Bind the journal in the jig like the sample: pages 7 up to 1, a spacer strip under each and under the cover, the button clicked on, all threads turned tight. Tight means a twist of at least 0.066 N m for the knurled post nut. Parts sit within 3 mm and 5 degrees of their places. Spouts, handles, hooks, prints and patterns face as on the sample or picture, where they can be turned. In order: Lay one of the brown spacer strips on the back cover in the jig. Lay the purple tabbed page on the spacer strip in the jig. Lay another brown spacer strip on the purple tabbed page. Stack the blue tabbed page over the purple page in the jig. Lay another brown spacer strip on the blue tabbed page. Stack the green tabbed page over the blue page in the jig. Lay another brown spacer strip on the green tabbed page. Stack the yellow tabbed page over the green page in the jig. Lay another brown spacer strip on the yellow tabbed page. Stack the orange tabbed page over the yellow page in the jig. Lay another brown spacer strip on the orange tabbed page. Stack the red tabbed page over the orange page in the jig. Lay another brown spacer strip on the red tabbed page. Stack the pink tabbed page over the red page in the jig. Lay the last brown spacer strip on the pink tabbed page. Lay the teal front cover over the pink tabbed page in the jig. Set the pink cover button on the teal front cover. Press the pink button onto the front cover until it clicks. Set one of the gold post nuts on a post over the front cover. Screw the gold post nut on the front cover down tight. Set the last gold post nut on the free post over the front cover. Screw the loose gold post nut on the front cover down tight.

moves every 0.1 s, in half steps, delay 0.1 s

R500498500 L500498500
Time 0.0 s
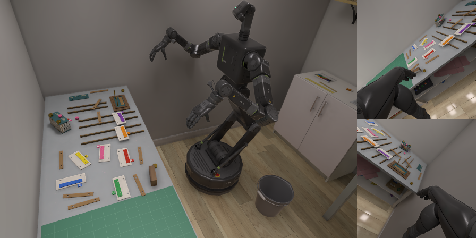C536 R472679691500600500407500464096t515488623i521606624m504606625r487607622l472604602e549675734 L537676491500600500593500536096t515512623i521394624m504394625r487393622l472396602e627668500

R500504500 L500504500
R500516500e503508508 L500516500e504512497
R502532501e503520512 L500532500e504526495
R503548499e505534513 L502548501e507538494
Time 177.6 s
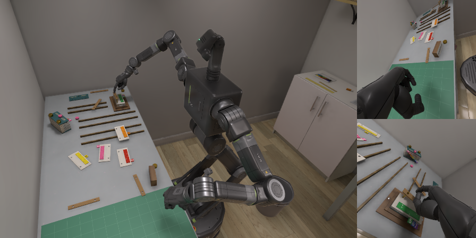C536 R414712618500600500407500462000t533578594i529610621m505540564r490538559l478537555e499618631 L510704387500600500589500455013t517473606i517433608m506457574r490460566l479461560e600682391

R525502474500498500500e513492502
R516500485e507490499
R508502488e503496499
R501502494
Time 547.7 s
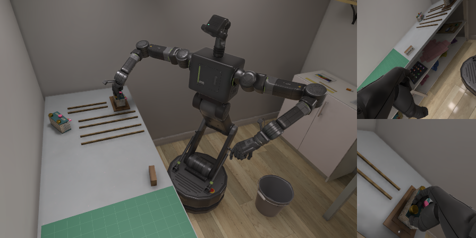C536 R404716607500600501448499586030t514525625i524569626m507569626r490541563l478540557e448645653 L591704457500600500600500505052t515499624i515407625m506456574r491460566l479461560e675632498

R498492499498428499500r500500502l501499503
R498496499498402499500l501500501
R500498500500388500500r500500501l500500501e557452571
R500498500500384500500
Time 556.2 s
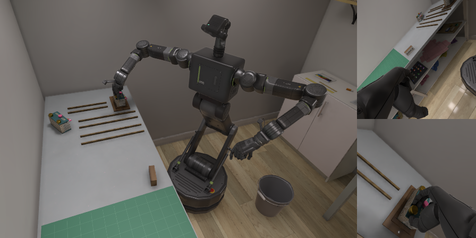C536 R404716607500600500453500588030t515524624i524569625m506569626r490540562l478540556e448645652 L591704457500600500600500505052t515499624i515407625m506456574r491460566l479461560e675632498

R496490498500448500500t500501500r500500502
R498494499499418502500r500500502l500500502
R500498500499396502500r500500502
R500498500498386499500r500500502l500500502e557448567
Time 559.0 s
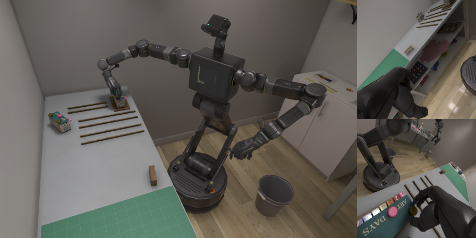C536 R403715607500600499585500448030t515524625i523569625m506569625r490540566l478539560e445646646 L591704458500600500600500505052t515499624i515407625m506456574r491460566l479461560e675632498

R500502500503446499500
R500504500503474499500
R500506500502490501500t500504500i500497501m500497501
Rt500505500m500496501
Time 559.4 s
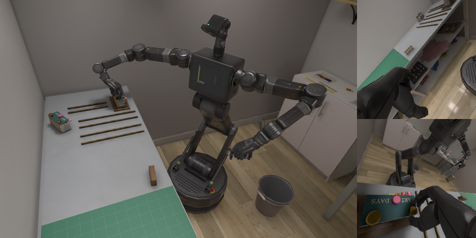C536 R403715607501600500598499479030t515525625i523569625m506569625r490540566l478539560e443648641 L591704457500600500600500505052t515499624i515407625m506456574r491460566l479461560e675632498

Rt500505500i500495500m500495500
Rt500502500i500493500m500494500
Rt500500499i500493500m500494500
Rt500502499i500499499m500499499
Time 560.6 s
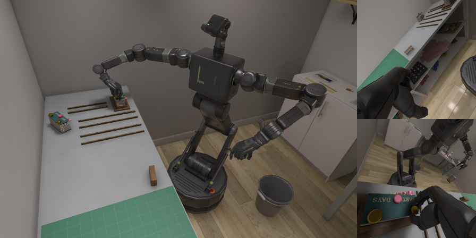C536 R403716607500600500598500479019t515529624i524563626m507563625r490540561l479540555e443648641 L591704457500600500600500505052t515499624i515407625m506456574r491460566l479461560e675632498

R501498498500514500500
R498500499500530500500r500501497l500500498
R498500499500560500500
R498500499500590500500
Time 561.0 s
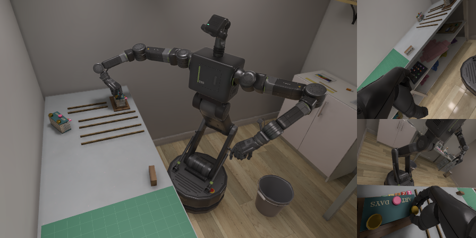C536 R403716607500600500591500459018t515530624i524563626m507563625r490541557l479540552e444647644 L591704457500600500600500505052t515499624i515407625m506456574r491460566l479461560e675632498

R499498502500610500500t502511497i499494498r500501499l500501499
R499498502500616500500
R499498502500620500500e562462589 Le502500501
R499498502500618500500t503510497m499494498r499501499l500501499
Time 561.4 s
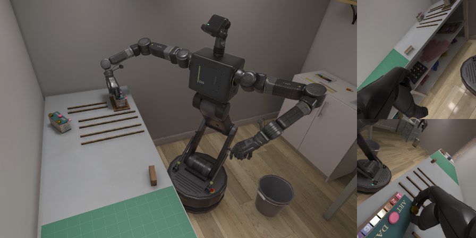C536 R403716607500600501536501407018t515530624i524563625m507563625r490542556l478541551e454640660 L591704458500600500600500505052t515499624i515407625m506456574r491460566l479461560e675632498

R499498502499612502500
R501500503499602502500
R501500503500590500500
R499500502500568500500
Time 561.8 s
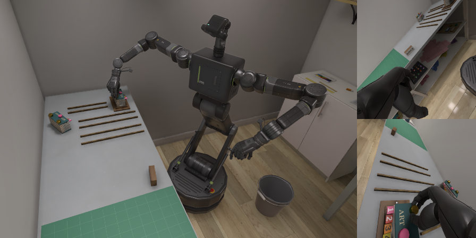C536 R403716607501600500465500406018t516531624i524564626m506563625r490542556l478542551e464633671 L591704458500600500600500505052t515499624i515407625m506456574r491460566l479461560e675632498

R500500500502548501500
R500500500501538503500
R499500502502536501500t500509498i498492498m500495498r500501500
R499500502500536500500
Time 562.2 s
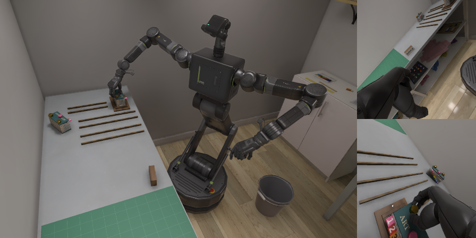C536 R403716608500600500438500422018t516531624i524564626m506562625r490543556l478542551e465626670 L591704457500600500600500505052t515499624i515407625m506456574r491460566l479461560e675632498

R499500502500536500500e495470487
R500500500500534500500
R500502500502536501500
R499502502503538499500
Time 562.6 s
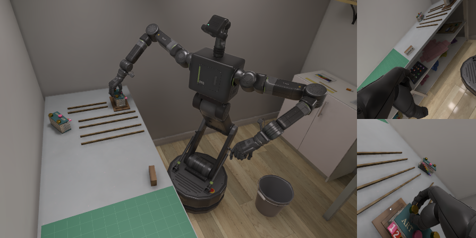C536 R403716607500600500421500439018t516531624i524564626m506563625r490543556l478542551e464621669 L591704457500600500600500505052t515499624i515407625m506456574r491460566l479461560e675632498

R499500502500542500500
R499500502500542500500
R499500502502542501500
R499502502503556499500
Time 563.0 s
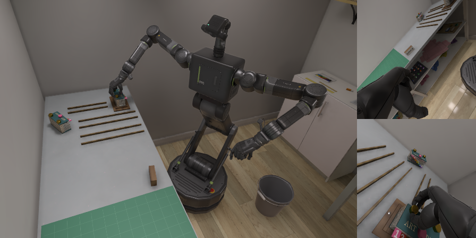C536 R403716607500600500407500463018t516531624i524564626m506562625r490543556l478542551e465625670 L591704457500600500600500505052t515499624i515407625m506456574r491460566l479461560e675632498

R500500500501586498500
R500500500500608500500
R500500500502618501500
R500500500503618499500
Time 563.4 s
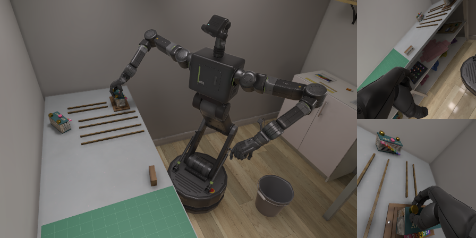C536 R404716607500600499405500530017t516530624i524564626m506562625r490543556l478542551e458634665 L591704457500600500600500505052t515499624i515407625m506456574r491460566l479461560e675632498

R500500500503616499500
R502500501503602499500
R502500501503576499500t499510497m500498499
R502500501503544499500t500505499i499496499m500499500
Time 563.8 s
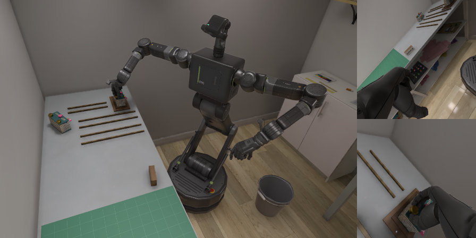C536 R404716607500600499446500584018t516530624i524563626m506561625r490543556l478542551e449644654 L591704457500600500600500505052t515499624i515407625m506456574r491460566l479461560e675632498

R502498501503520499500t501500500i500501500m500499500
Rt501499500m500501500
R500498500500500500500t500499500i500502500m500502500
R500500500t500499500i500502500m500503500
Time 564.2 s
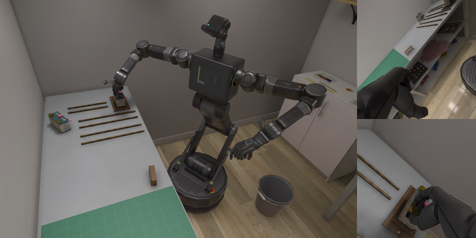C536 R404716607500600500454500589021t516527624i524565626m506562625r490543556l478542551e448646652 L591704457500600500600500505052t515499624i515407625m506456574r491460566l479461560e675632498

Rt500498500i500503500m500503500
Rt500497500i500504500m500503500
hold
Rt499499500m500503500r500499502l500499501
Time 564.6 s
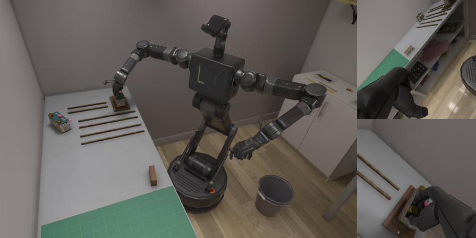C536 R404716607500600500453500589028t516525624i524569626m506566625r490543556l478542551e448646652 L591704457500600500600500505052t515499624i515407625m506456574r491460566l479461560e675632498

Rm500503500r500498506l501498505
R499496497500490500500r500499504l500498504
R495492496500472500500r500497504l501498504
R495490496500446500500r500498504l501498503
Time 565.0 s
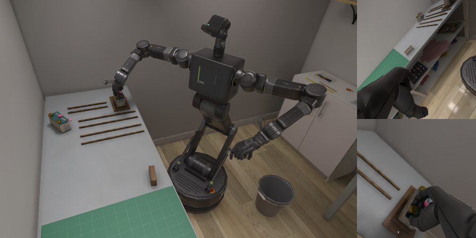C536 R404716607500600500446500584030t515524625i524569626m506569625r490541561l478540555e449645653 L591704457500600500600500505052t515499624i515407625m506456574r491460566l479461560e675632498

R498494499500416500500l501499503
R500496500498394499500
R500498500498384499500r500500502l500500501e559442568
R501498498498382499500l500500501
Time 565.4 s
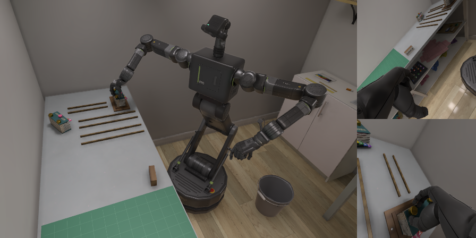C536 R403715607501600500405501532030t515524625i524569626m506569625r490539565l479538558e457635664 L591704457500600500600500505052t515499624i515407625m506456574r491460566l479461560e675632498

R501500498497386501500r500501501
R501500498497400501500r500501501l500501501
R498498499499426502500
R496498498500446500500
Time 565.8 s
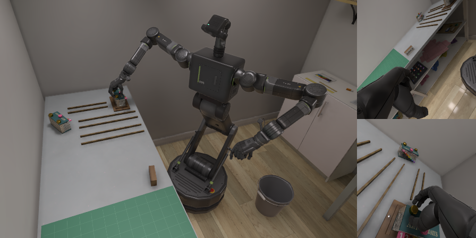C536 R404715607500600501406500465030t515524625i524569626m506569625r490540566l478539559e465626671 L591704458500600500600500505052t515499624i515407625m506456574r491460566l479461560e675632498

R496498498498456499500
R499498497498458499500
R501498498500458500500
R498498499500460500500
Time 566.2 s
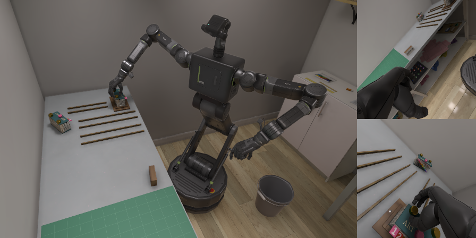C536 R404715607501600500421501438030t515524625i524569626m506569625r490540566l478539559e465621669 L591704458500600500600500505052t515499624i515407625m506456574r491460566l479461560e675632498

R497498501499464502500
R498498499499466502500
R501500498500464500500
R500500496500464500500
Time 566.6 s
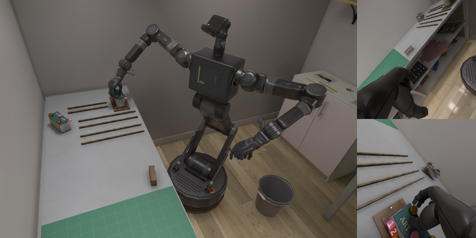C536 R403715607500600500439500421030t515524625i524569626m506569625r490540566l478539559e465624670 L591704458500600500600500505052t515499624i515407625m506456574r491460566l479461560e675632498

R500500496500464500500
R500500496500462500500
R499500497501444498500
R499498497500422500500
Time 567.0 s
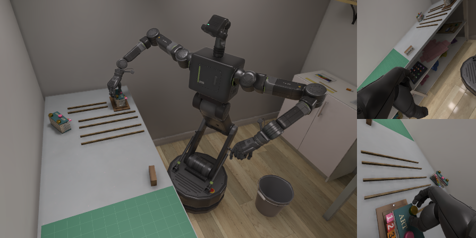C536 R404715607500600500464500407030t515524625i524569626m506569625r490540566l478539559e464632671 L591704458500600500600500505052t515499624i515407625m506456574r491460566l479461560e675632498

R499496497500406500500
R499498497500394500500
R499500497500386500500
R499500497500380500500
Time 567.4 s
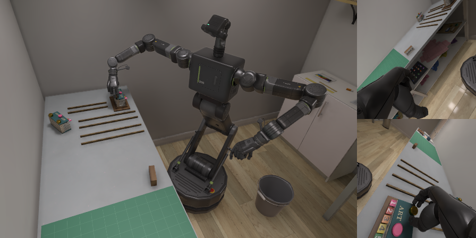C536 R403715607500600500534500406030t515524625i524569626m506569625r490540566l478539559e454640661 L591704458500600500600500505052t515499624i515407625m506456574r491460566l479461560e675632498

R501500498500382500500
R501500498502384501500
R503500499502396501500
R500500500503422499500e476512444
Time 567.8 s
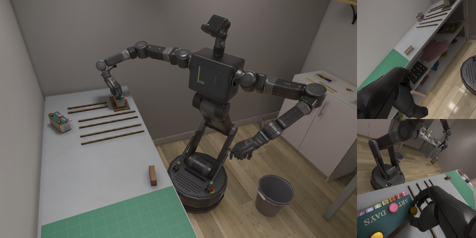C536 R403715607500600499591500458030t515524625i524569626m506569625r490540566l478539559e445647645 L591704457500600500600500505052t515499624i515407625m506456574r491460566l479461560e675632498

R500500500503452499500
R500504500502478501500
R502506501t500505500i500494500m500495500
hold
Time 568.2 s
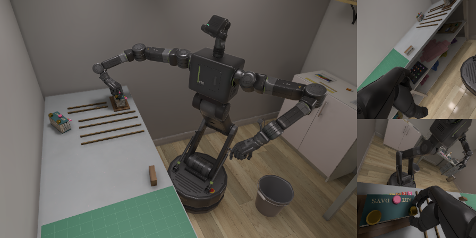C536 R403716607500600500598500479028t515525625i524568626m506568625r490540566l478539559e443647641 L591704457500600500600500505052t515499624i515407625m506456574r491460566l479461560e675632498

Rt500505500i500494500m500495500
Rt500500499i500494500m500495500
R501500498i500494499m500495500
Rt500504499i500498499m500500499
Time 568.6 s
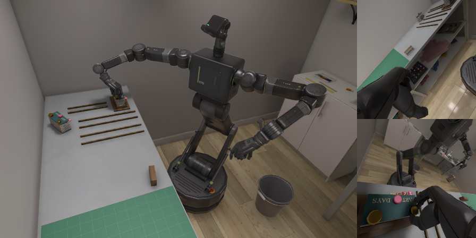C536 R404716607500600500598500479021t515526624i524562626m506562626r490540566l478539559e443648641 L591704457500600500600500505052t515499624i515407625m506456574r491460566l479461560e675632498

Rt501510499i499498499m500500499r500500499l501500499
Rt501515497i499496498m500498498r500500497l501500497
Ri499494498m500496498
Rr500500497l501500497
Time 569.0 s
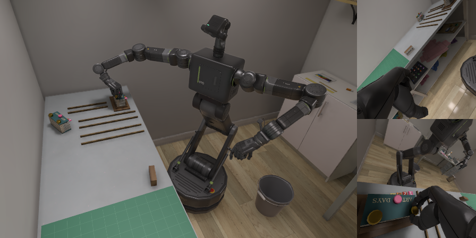C536 R403716607500600500598500478019t515529624i524562625m506563625r490540563l479539557e443648641 L591704457500600500600500505052t515499624i515407625m506456574r491460566l479461560e675632498

Rr500500497l501501498
Rl501501498
Rr500500497l500500498
hold
R501498498500512500500m500496499r500501497l500500498
R499498497500530500500
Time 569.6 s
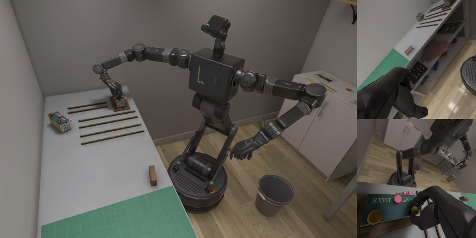C536 R403716607500600500598500478019t515529624i524562625m506563624r490540559l479540554e443648641 L591704457500600500600500505052t515499624i515407625m506456574r491460566l479461560e675632498

R498498499500560500500
R500500500500584500500t502511497r500501498l500501499
R500498500500600500500
R500498500500604500500
